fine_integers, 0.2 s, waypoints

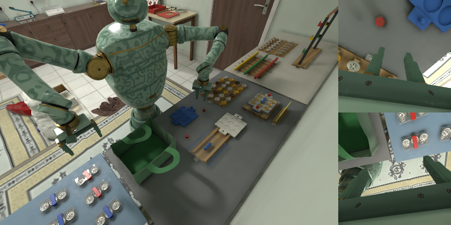R 310 -456 215, 0 0 -100, 0 -100 0, 110. L 369 222 51, 1 -1 -100, -93 -37 0, 40. Base. Camera 811 -423 741, -53 44 -73, 68 73 -6
30969,-45570,21489,-31401,9,-12,11000,36944,22201,5148,26020,-17592,132,4022,0,0,0

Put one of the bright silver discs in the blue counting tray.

31030,-45575,21479,-31413,7,8,11000,37727,31069,4648,28924,-12250,65,4022,34,-17,-5
